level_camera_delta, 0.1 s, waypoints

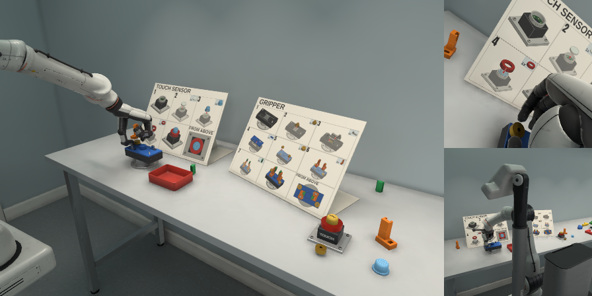R -349 454 1189, 4 100 3, 70 -5 72, 16, tips 24 40 155, 24 93 156, 9 62 105, -14 57 94, -31 56 84. Base. Camera 521, 0 37 93, 100 1 0

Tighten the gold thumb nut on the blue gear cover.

R500499500501492501499t500500500i500499500m500500499r500500500l500500500 B500500500
